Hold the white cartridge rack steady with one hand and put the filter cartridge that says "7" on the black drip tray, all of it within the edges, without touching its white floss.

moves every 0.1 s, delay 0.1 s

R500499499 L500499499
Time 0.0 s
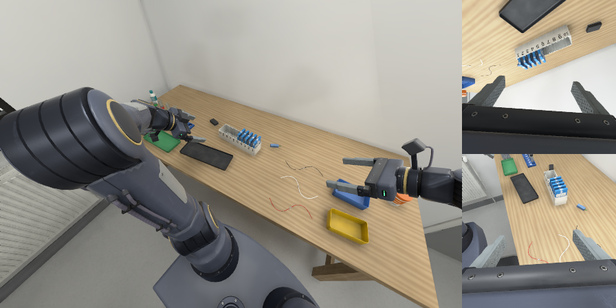C550 R586598311445561557573502569110e587534212 L472607372556567549457473586110e464530279

R498501503 L502500501500501501500
R496503508 L506501503500503502500
R491506519501499501500 L514504508498505504500
R486510532502498501500 L523507513497509507500
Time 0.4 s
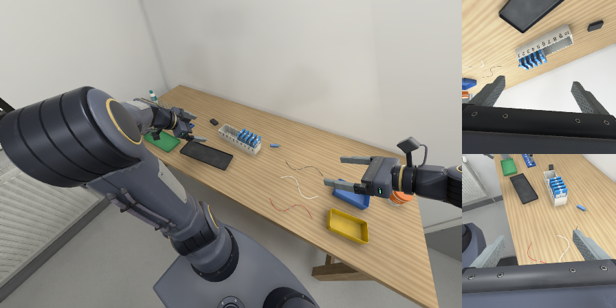C550 R585599314444560557572502569110e588534214 L474608373555568547460472587110e464530279

R482514541502498501500 L528509516497511508500
R480517545502498502485 L531510518496513508478
R480519546502498502500 L532510518496514508500
R481520546502498502500 L532511518496514508500
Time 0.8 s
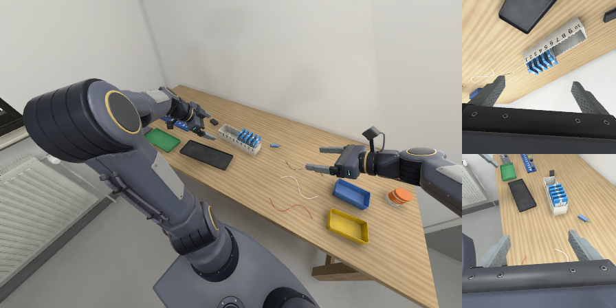C550 R577605332441558556570502572095e591537229 L487612380554577533479474594109e459532288

R480521544502498502500 L532512517496514507500
R480523544502498501500 L532513517496515507500
R481524542503498501500 L531513517496515506500
R482526542503498502500 L531514517496515505500
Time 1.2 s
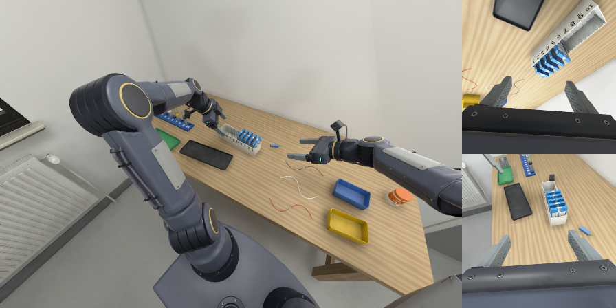C550 R568615352437555555567502574095e593545249 L501618388550585516504479598088e456538305

R483528541502498502500 L531515517496515504500
R483531541502498502500 L532516517495516504500
R483532539503498502500 L531518516495516503500
R485534537 L530519515495515502500
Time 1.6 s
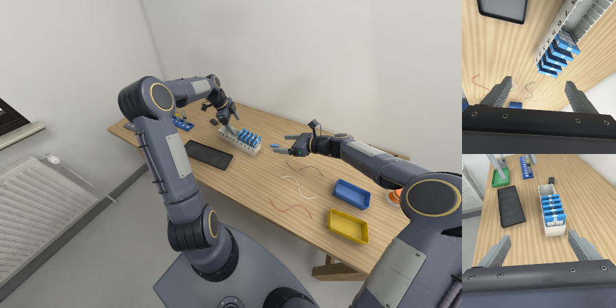C550 R561628370434552554564502577095e592558268 L514625396547588498527488595088e459548325

R485537535502499501500 L529520515495516501500
R485538533503498501500 L528522516495516501500
R487538531 L527523514495514500500
R490536527502499502500 L524522512495513500500
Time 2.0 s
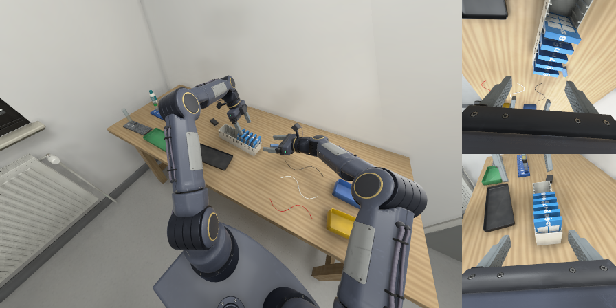C550 R554645386431549554562500579095e589577283 L527635403542588480549496587088e469563343

R491530520 L519518509496511499500
R495521512 L513513505498507499500
R497509505501500500500 L506506501
R499503501 L502501499500501500500
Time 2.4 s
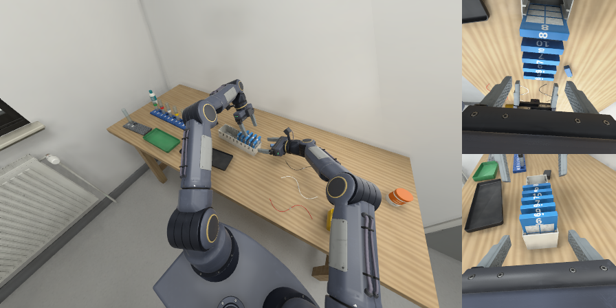C550 R551657394430547554561501579095e585594291 L534642407540587470561500579088e480579352

hold
L500499499
hold
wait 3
R500498497 L500498497
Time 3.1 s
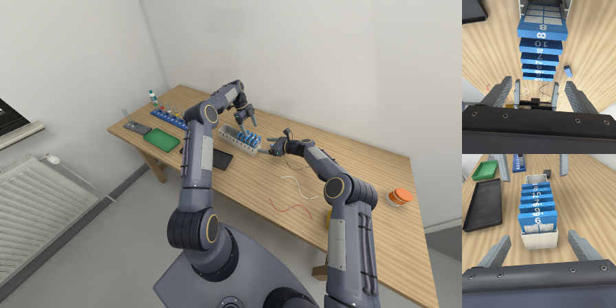C550 R551657394430547554561500579095e585596291 L534643407539587469561500579088e481580353

hold
hold
L500499498
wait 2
R497503501 L499502499
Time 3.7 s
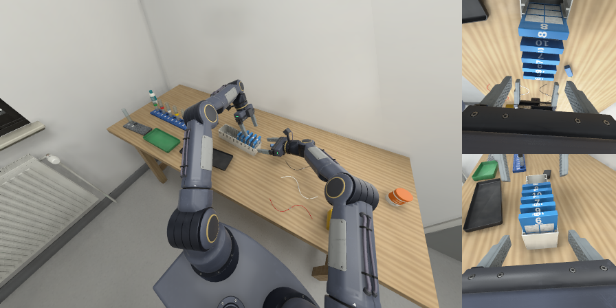C550 R551657394430547554561500579095e585595291 L534642407539587469561500579088e481579353

R494508504 L499507499
R489514507 L498514500500499500500
R487517509501500500500 L497518501
R487517509 L498518500e497513505
